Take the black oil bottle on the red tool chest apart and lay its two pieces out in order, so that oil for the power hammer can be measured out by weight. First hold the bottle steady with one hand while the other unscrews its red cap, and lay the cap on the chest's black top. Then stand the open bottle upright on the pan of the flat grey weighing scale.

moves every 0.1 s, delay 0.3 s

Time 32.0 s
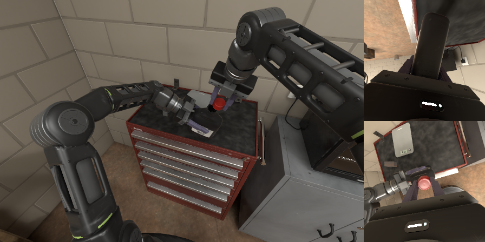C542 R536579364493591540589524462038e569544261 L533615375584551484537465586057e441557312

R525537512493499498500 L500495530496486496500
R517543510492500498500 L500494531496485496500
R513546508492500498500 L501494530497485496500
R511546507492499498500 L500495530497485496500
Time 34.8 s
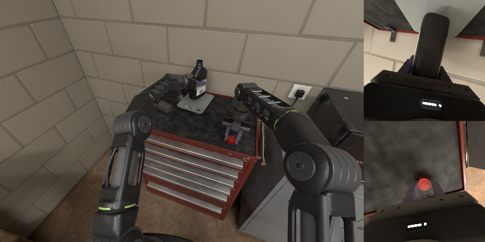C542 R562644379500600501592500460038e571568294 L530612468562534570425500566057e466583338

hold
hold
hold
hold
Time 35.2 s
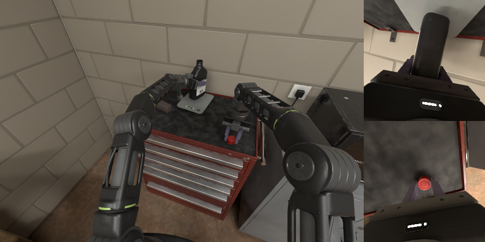C542 R562644379500600500592500460042e570568294 L530612468562534570425500566057e466583338

hold
hold
R501494499 L501501498
R501488499502500500500 L501503498
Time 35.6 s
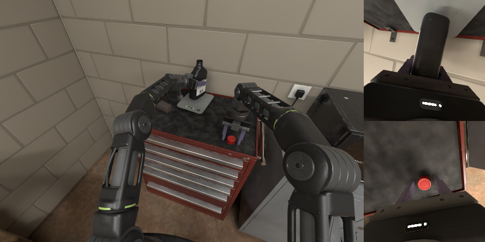C542 R562644379500600500592500460061e570568294 L530612468562534570425500566057e466583338

R501478497504500500500 L501506498
R502469493505500500500 L501507497
R506465482505502500500 L500506497
R510467470505503500500 L499504498
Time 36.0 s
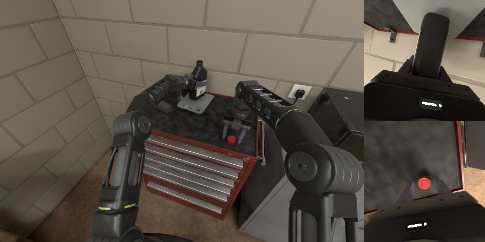C542 R563642379500600502592500460061e571567293 L530613468562535570425500566057e466583338

R512470465505503500500 L500503498
R512474465504503500500 L501502498
R509481472502502500500 L501502498
R506487481501501500500 L500502498
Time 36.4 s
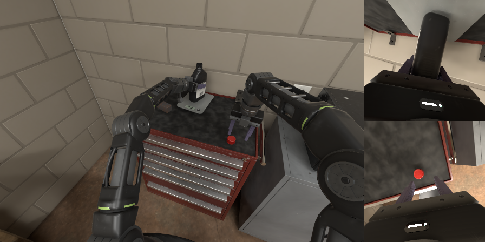C542 R565628372500600509591504458061e574556281 L530617468562534570425500566057e465584338

R503494490 L500501499
R501498496
hold
R500499499
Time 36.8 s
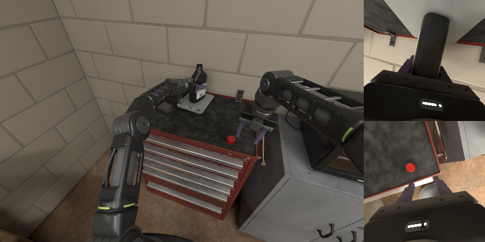C542 R569619360501599515589506455061e578548267 L530618468562534570425500566057e465585339

hold
hold
hold
R499499499
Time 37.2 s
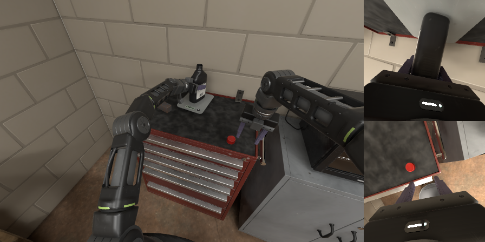C542 R569619360501599514589506455061e578548266 L530618468562534570425500566057e465585339

hold
hold
hold
L500499498500500500527
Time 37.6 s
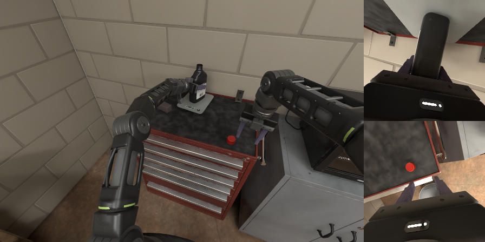C542 R569619360501599514589506455061e578548266 L530618468562534570425500566057e465585339

hold
hold
L500499499
hold
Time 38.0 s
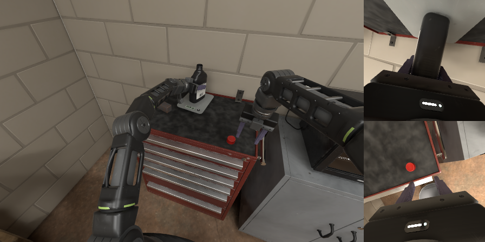C542 R569619360501599514589506455061e578548266 L530618468562535570425500566058e465585339

hold
L498498496500500500513
L493496491
R500499499 L486493483
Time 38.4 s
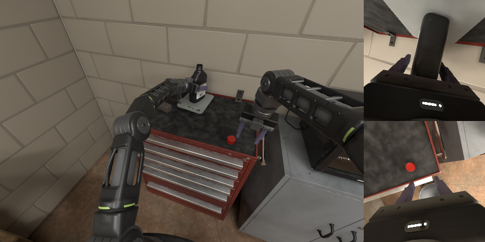C542 R569619360501599514589506455061e578548266 L530618468562535570425500566084e465585339

L478490475
L472488468
L468486464
L468486463e468473470
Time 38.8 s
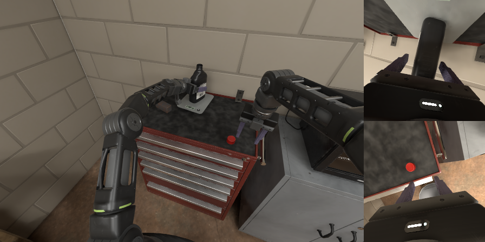C542 R569619360501599514589506455061e578548266 L526617463562534570425500566097e460580337

L470487464e473476469
L475489469e480482473
L481492477e488488480
L489495486e494493488
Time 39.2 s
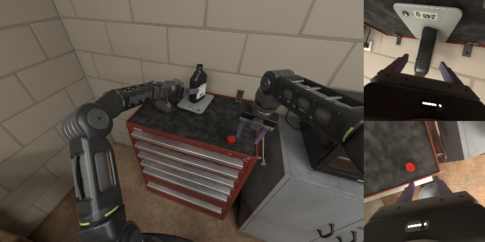C542 R569619360501599514589506455061e578548267 L513611448562534571425500566097e444568325

Le498497496
hold
hold
hold
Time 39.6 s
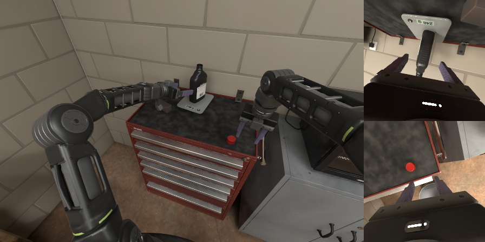C542 R569619361501599514589506455061e578548267 L506608440562534571425500566097e438561315

hold
hold
hold
hold
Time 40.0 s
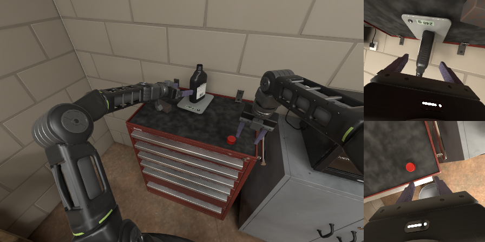C542 R569619361501599514589506455061e578548267 L506608440562535570425500566097e438561315

hold
hold
hold
hold
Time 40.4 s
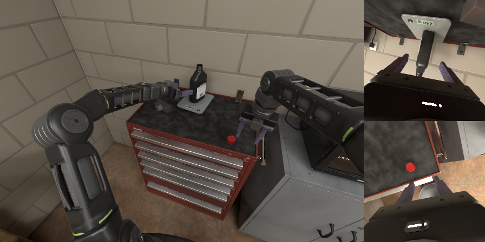C542 R569619361501599514589506455061e578548267 L506608440562535570425500566097e438561315

done
